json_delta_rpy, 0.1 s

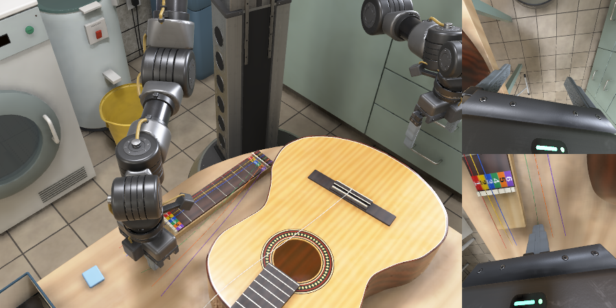R 523 -520 781, 0 0 -100, 91 41 0, 0. L 506 153 837, 0 0 -100, 0 100 0, 110. Base. Camera 1002 -568 1589, -62 28 -74, 41 91 -1

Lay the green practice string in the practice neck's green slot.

{"right": {"position": {"x": -5.6, "y": -3.6, "z": 9.4}, "rotation": {"roll": 0.0, "pitch": 0.0, "yaw": -0.7}}}
